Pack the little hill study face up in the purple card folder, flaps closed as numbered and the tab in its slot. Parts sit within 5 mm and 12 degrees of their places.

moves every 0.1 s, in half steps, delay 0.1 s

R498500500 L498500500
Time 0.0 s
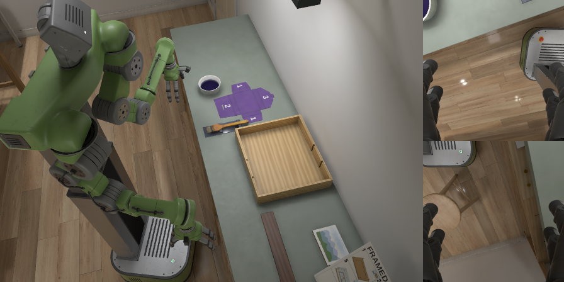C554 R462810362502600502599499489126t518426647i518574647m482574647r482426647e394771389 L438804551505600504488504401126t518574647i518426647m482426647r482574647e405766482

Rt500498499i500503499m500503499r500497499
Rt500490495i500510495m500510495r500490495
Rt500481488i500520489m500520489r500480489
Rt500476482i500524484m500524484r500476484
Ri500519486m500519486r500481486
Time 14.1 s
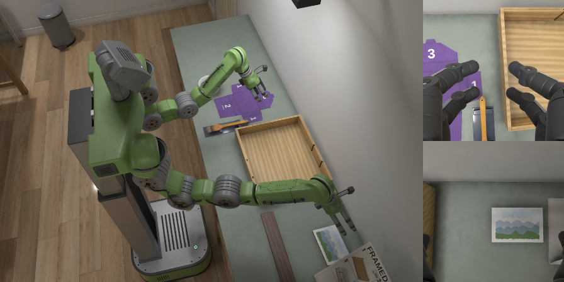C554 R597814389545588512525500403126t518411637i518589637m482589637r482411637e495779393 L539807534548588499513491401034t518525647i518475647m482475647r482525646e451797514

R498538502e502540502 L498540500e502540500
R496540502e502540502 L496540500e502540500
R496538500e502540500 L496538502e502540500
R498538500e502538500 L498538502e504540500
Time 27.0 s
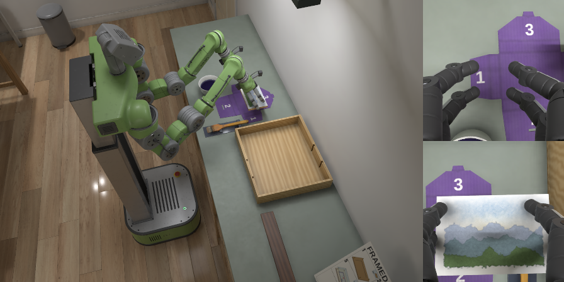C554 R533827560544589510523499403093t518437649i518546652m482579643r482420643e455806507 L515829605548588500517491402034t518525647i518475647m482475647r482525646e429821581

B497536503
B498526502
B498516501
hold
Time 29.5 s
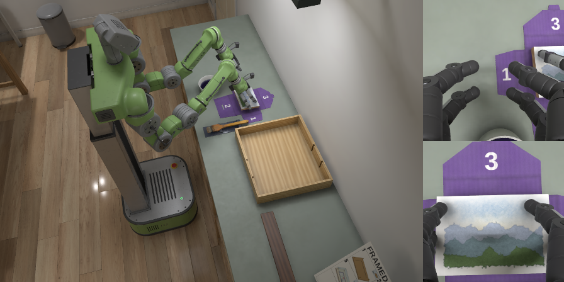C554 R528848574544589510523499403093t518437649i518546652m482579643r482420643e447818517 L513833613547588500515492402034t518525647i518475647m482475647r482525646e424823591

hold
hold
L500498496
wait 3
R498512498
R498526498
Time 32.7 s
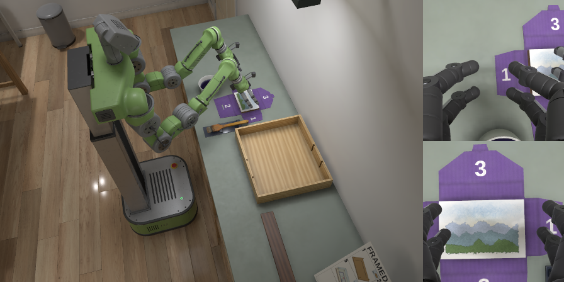C554 R529841568544589510523500403114t518432647i518562647m482561647r482438647e448815515 L513833613547588500515492402034t518525647i518475647m482475647r482525646e425823591

R508482479502500502500t500510500i500488500m500489500r500511500
R508486479504500502500t500510500i500489500m500489500r500511500
R508488477504500502500t500509500i500489500m500489500r500511500
R508490475504500502500t500509500i500488500m500489500r500511500
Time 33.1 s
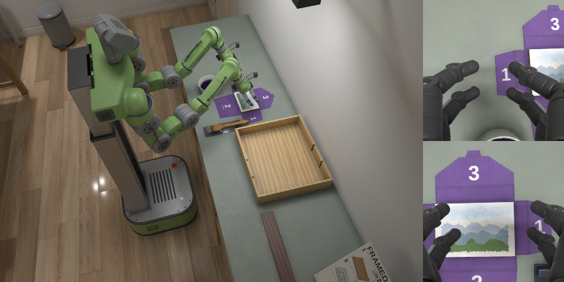C554 R531838564543589512523502403089t518443647i518548647m482548647r482452647e450814512 L513833613547588500515492402034t518525647i518475647m482475647r482525646e425823591

R508490475504500504500t500509500i500488500m500489500r500511500
R508492475504500504500t500509500i500488500m500488500r500512500
R510492477504500502500t500509500i500488500m500488500r500512500 L505502492498500500500
R510494477504498502500t500509500i500489500m500489500r500512500 L515508483494498501500
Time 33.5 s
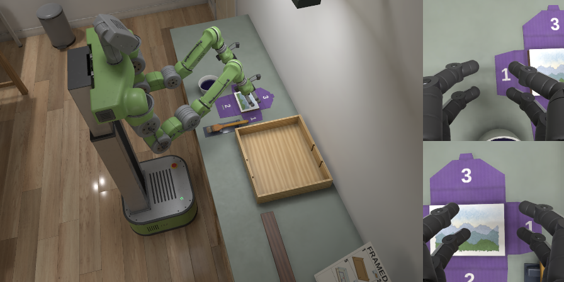C554 R533836559541590514523505403064t518455647i518535647m482534647r482465647e451813510 L513833613547588500515492402034t518525647i518475647m482475647r482525646e425823591

R510494477506498502500t500510500i500495500m500494500r500506500 L526512474490496505500
R510494475506500502500t500512500i500496500m500496500r500505500 L533514469488496505500
R510496475504500504500t500512500 L535516467488496505500
R510494475504500504500t500503499i500492498m500493498r500507498 L533518469488494505500
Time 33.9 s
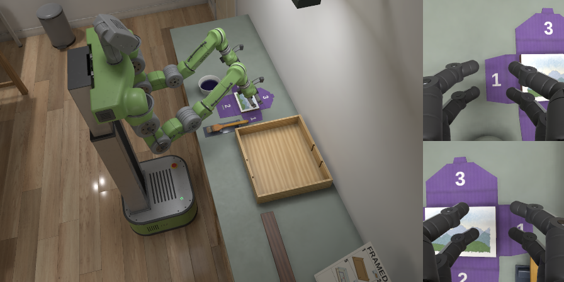C554 R536835554538591518523510403040t518470647i518526647m482526647r482474647e453813507 L520836607544590493519484403034t518525647i518475647m482475647r482525646e430821590

R510494477504500502500t500510496i500482494m500482494r500517494 L531518468488494503500
R508494475504500502500t500504499i500497499m500497499r500503499 L527520470490496503500
R508496475504500502500t500510498i500493498m500493498r500507498 L518522473492498501500
R510496475506500502500t500499502i500510503m500510503r500490503 L508526481494498501500
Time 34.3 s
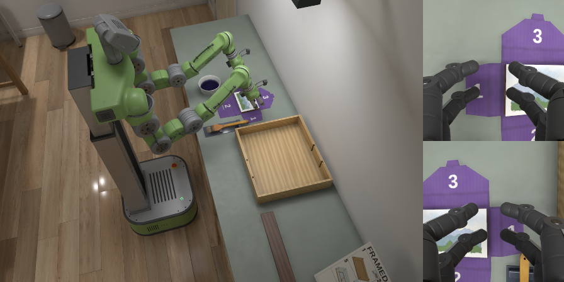C554 R538835550536591520523512404024t518477645i518516644m482516644r482484644e455813504 L526840601542590488522477405034t518525647i518475647m482475647r482525646e433820590

R510500477506500504500 L499530488
R508502479 L495528492
R506508480502500502500 L493522493
R505512484504500502500t500499500
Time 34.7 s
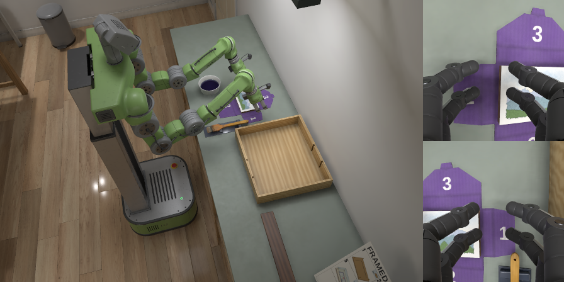C554 R541835545534591523523516404032t518476647i518524646m482524646r482476646e456813502 L526846599542590487523476406034t518525647i518475647m482475647r482525646e432823589

R503516488
R503518490
R500520494
R500518498
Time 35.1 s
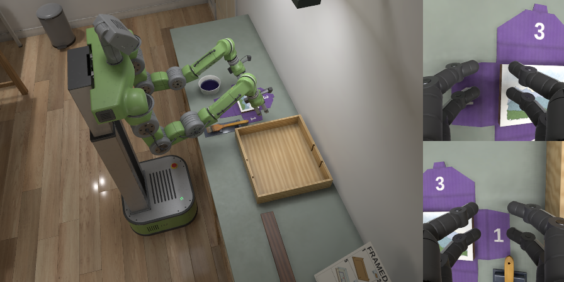C554 R542839543533591525523518404034t518475647i518525646m482524646r482475647e457815500 L526847598542590487523476406034t518525647i518475647m482475647r482525646e432823589

R498518500
R498520500 L498498500
R496522498
R498520498
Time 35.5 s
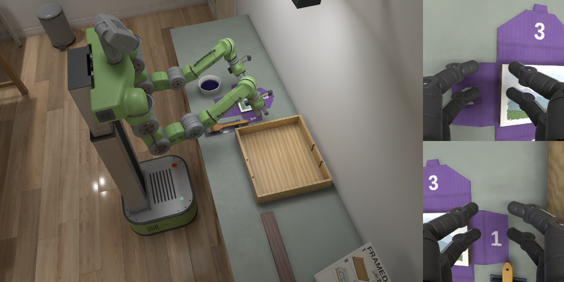C554 R542844543533591525523518404034t518475647i518525646m482524646r482475647e456817500 L526847598542590487523476406034t518525647i518475647m482475647r482525646e432823589

R498514500
hold
hold
hold
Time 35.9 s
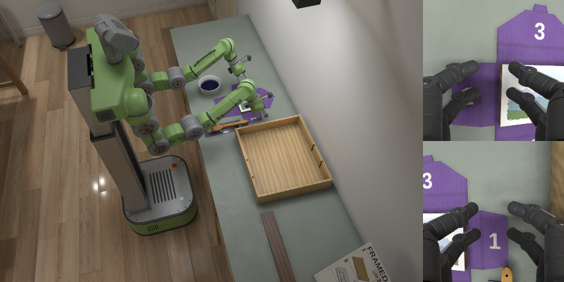C554 R542846543533591525523518404034t518475647i518525646m482524646r482475647e455819500 L526847598542590487523476406034t518525647i518475647m482475647r482525646e432823589

hold
hold
hold
R498500500
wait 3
R500508500500498500500
R500518500
R498524500
R498522500
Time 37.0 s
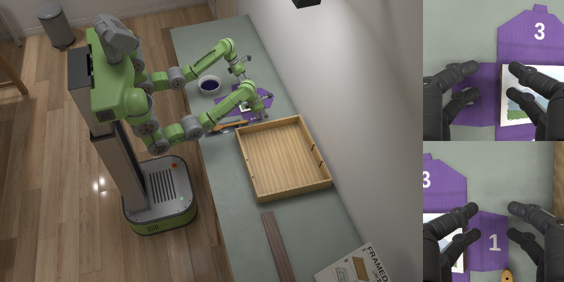C554 R542849543533591525524517404034t518475647i518525646m482524646r482475647e455820500 L526847598542590487523476406034t518525647i518475647m482475647r482525646e432823589

R498520502
R498516502500500500500
R498510506
R497502508
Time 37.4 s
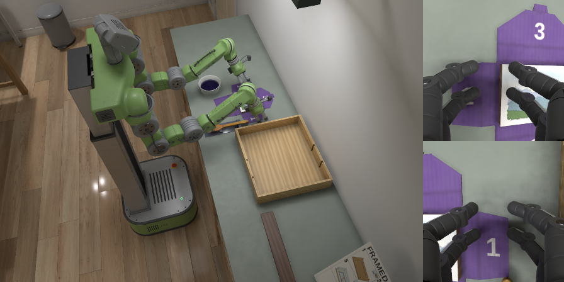C554 R542853544533591525524517404034t518475647i518525646m482525646r482475647e454822500 L526847598542590487523476406034t518525647i518475647m482475647r482525646e432823589

R499500510
R503500510
R507500511
R507500509
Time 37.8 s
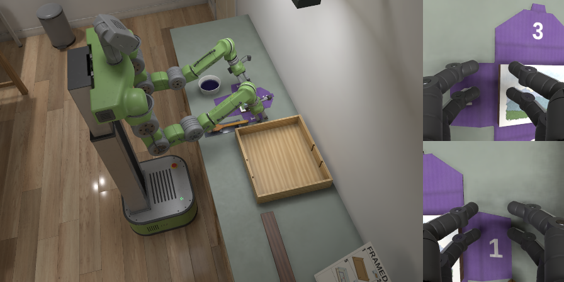C554 R542853546532591524524517404034t518475647i518525646m482525646r482475647e456821501 L526847598542590487523476406034t518525647i518475647m482475647r482525646e432823589

R507500509
R507500509 L498500500
R507500511m500500501 L498504504500496500500
R505500508 L499508508500490500500
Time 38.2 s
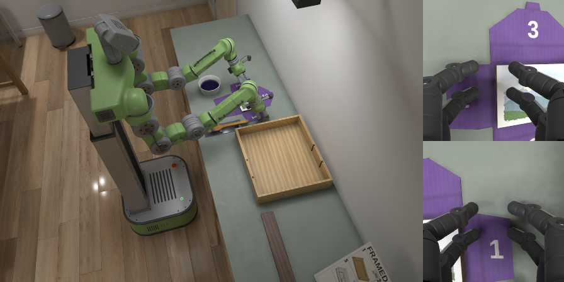C554 R544853548532591524523517404034t518475647i518525646m482525646r482475647e457820502 L526847599542590487523476406034t518525647i518475647m482475647r482525646e432824589

R501500506 L499510508500488500500
L500510506500488498500
R500502500 L498512504
Re502500500 L498512502e500514500
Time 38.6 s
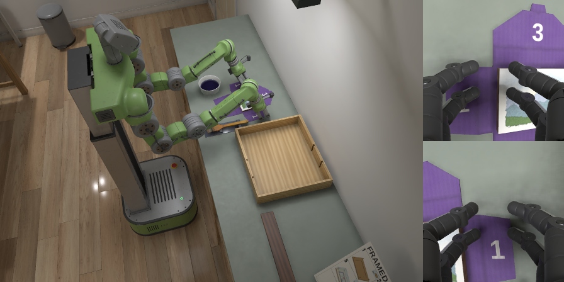C554 R545853549532591524524517404034t518475647i518525646m482525647r482475647e458820503 L526850600543590490531475408034t518525647i518475647m482475647r482525646e430825588

L498514500
L498512500
L498508498
hold
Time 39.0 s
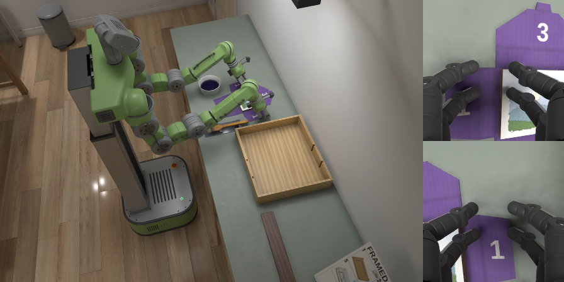C554 R545853549533591525524517404034t518475647i518525646m482525647r482475647e458819503 L526852601544589490530475408034t518525647i518475647m482475646r482525646e430827588

hold
R496500496508490503500 Lr500500501
R495500494514482503500 L498510498
R496500496512486503500
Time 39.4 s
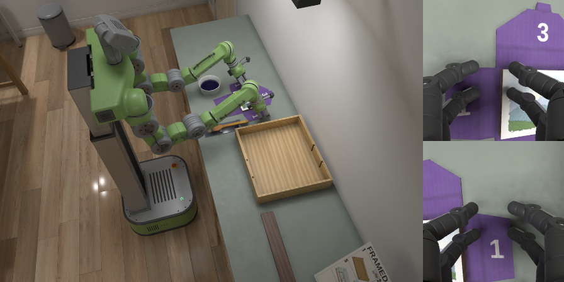C554 R544852549530590531529522407034t518475647i518525646m482525647r482475647e458820501 L526852601544589490530475408034t518525647i518475647m482475646r482525646e430827588

R496500502m500501500
R495502508
R495500510 Lm500500501
R495494508
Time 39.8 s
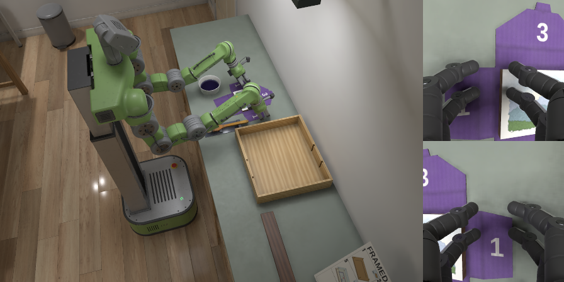C554 R544852550528590533532524408034t518475647i518525646m482528647r482475647e458820501 L526852600544589490530475408034t518525647i518475647m482475646r482525646e430827588

R498486506m500497499
R498476506502500500500m500495499 Lm500499501
R495470508m500493498
R495470512m500492498
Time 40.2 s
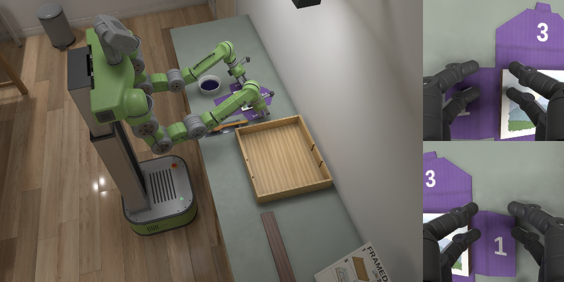C554 R543848551528590533532524408034t518475647i518525646m482531647r482475647e459818502 L526852601543590490531475408034t518525647i518475647m482475647r482525646e430827588

R495470516m500491498
R492472519m500489498 Lr500501501
R492474521m500487498
R492478523m500486497
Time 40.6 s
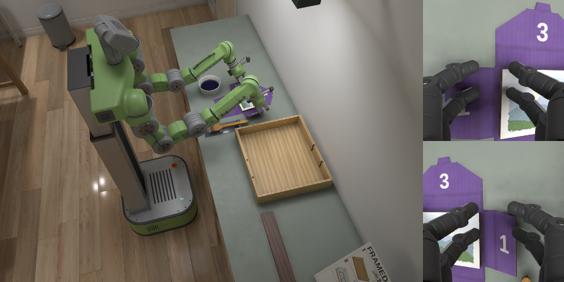C554 R542842554528590533532524408034t518475647i518525646m482530647r482475647e460815503 L526852600543590491531475408034t518525647i518475647m482475647r482525646e430827588

R492484519m500487497
R498498498m500491498
R506510474 Lr500501501
R509516467m500498500 Lm500498501
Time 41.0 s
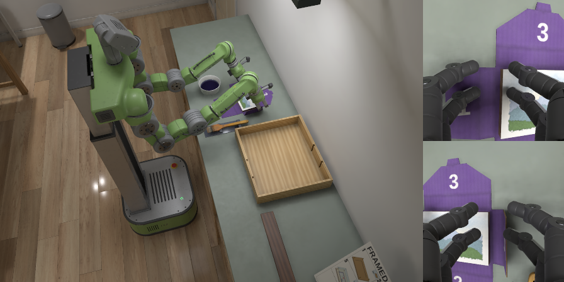C554 R542842554528590533531524408034t518475647i518525646m482519645r482475647e460815503 L526852601544589490530475408034t518525647i518475647m482476647r482525647e430827588

R508518471
R508518473m500503501
R508520477m500506501
R503520482502500500500m500506501 Lm500498501
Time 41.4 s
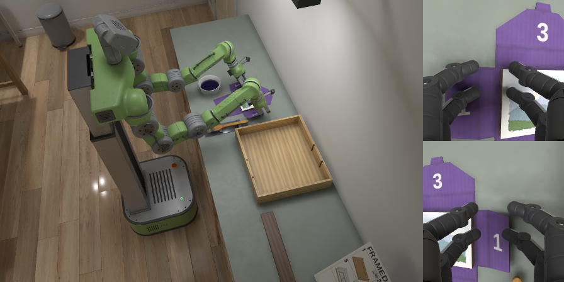C554 R544846548528590534532525408034t518475647i518525646m482520646r482475647e460817501 L526852601544589490530475408034t518525647i518475647m482476647r482525647e430827588

R503522488504500500500m500505501
R500522494504500500500
R500520496504500502500
R500512496 Lm500497501
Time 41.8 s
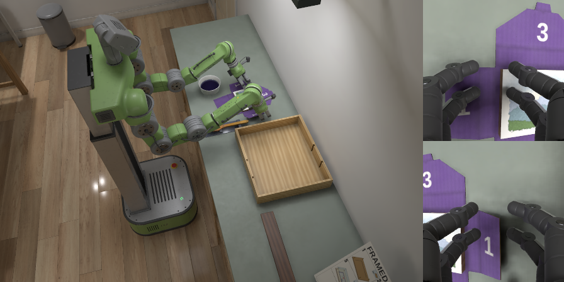C554 R545850547527589536531527409034t518475647i518525646m482525646r482475647e459820499 L526852601544590490530475408034t518525647i518475647m482475647r482525647e430827588

R500504498
hold
hold
R497500508
R495500518 Lr500502501
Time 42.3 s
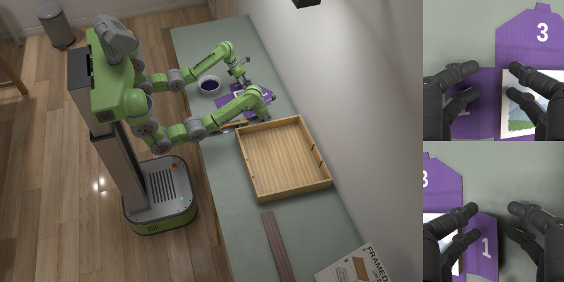C554 R545851547527589536531528409034t518475647i518525646m482525646r482475647e459820499 L526852601544590490530475408034t518525647i518475647m482475647r482525647e430827588

R492502523
R492502523500500498500 Lm500497500
R490500525
R490496525500502498500
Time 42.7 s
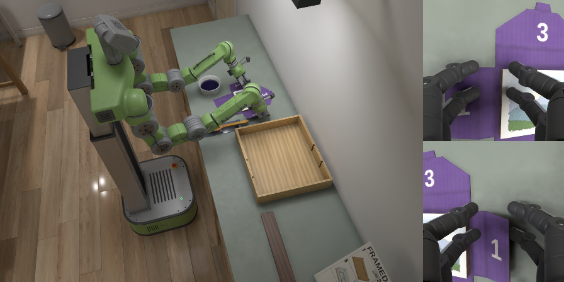C554 R543851551528589536531527409034t518475647i518525646m482525646r482475647e458820501 L526852601544589490530475408034t518525647i518475647m482475646r482525647e430827588

R490494529 Lm500497501
R487492531502502496500
R483484537503502486500m500499500
R475474540504504478500e459516509
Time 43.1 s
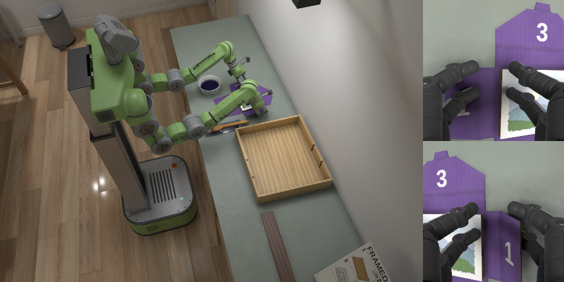C554 R541850557530588537531527409034t518475647i518525646m482528647r482475647e456822503 L526852600544589490530475408034t518525647i518475647m482475646r482524646e430827588

R463470537502506474500m500495499 Lr500503501
R453470530504508472500m500493499 L498512500
R452480520504506476500m500492498 Lm500498501
R459488513503504482500m500492498
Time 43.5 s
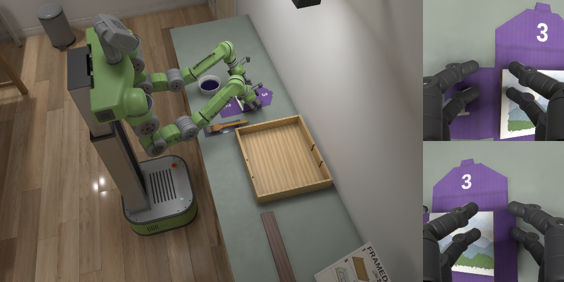C554 R533843564550579537532523408034t518475647i518525646m482527647r482475647e444827503 L526852601544589490530475408034t518525647i518475647m482475646r482525646e430827588

R465492511503504488500m500493499
R467494511503504488500
R469500511501502490500
R471508510501502492500m500498500 Lm500496501
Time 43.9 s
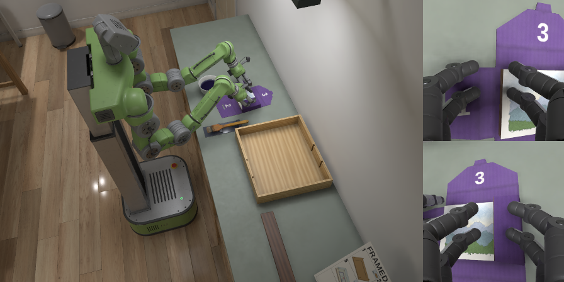C554 R527842566557574537532522408034t518475647i518525646m482522646r482475647e436832501 L526852601544589490530475408034t518525647i518475647m482476646r482525646e430827588

R475510510501502492500m500499500
R475514510500502494500m500501500
R486514505500500496500
R494518501m500502500 Lm500496502
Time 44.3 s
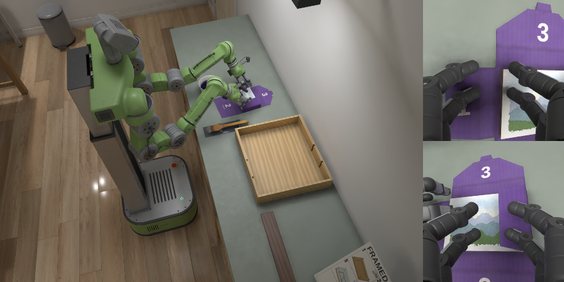C554 R521844568561570536531521407034t518475647i518525646m482522646r482475647e431835500 L526852601544589490530475408034t518525647i518475647m482476646r482525646e430827588

R500520498m500502500
R500518496m500503500
R500510496m500503501 Lm500495501r500501501
Rm500504501
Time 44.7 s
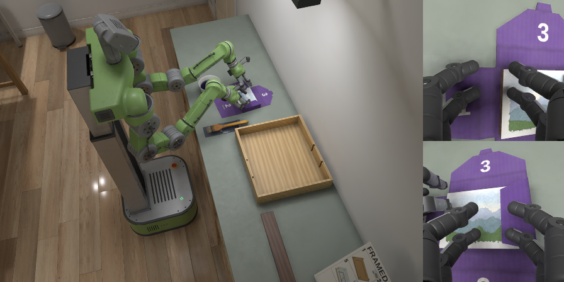C554 R521847568561570537532521408034t518475647i518525646m482521645r482475647e431836499 L526852601544589490530475408034t518525647i518475647m482476646r482526647e430826588

Rm500505501
Rm500506502
Rm500507502 L498508498m500495502
L498492500
R500504498m500508502 L498476506m500494502
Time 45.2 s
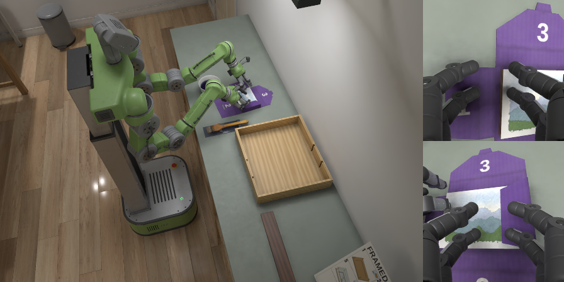C554 R521847568561570537532521408034t518475647i518525646m482522646r482475647e431836499 L525851601543590490530475408034t518525647i518475647m482474647r482526647e430826588

L494468524m500496501r500499500
Rm500509502 L488472543m500502499
Rm500510502 L486482551500498500500m500504498r500499499
L488490549e502496522
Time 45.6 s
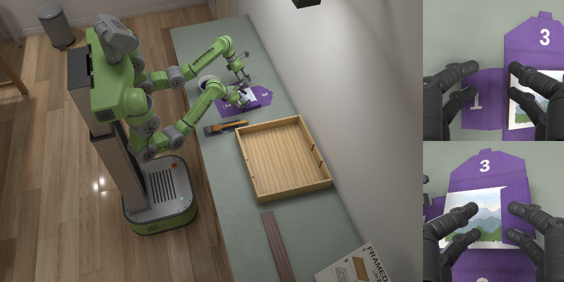C554 R521847568561570537532521408034t518475647i518525646m482523646r482475647e431836499 L523846608543590490531475408034t518525647i518475647m482473647r482525647e431823592

Rm500510502 L492496529e503500514
L497498510m500501500e501500506
Rm500510503 Le502500500
hold
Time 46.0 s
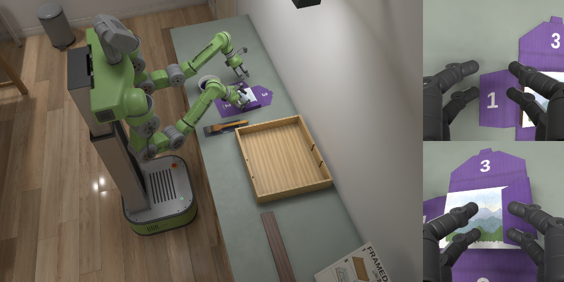C554 R521847568561570537532521408034t518475647i518525646m482524646r482475647e431836499 L523846612543590491531475408034t518525647i518475647m482475647r482525646e431823594

Rm500510503
hold
L498504498
R500508498m500510502 L500512496
R500510500 L500520494502502502500
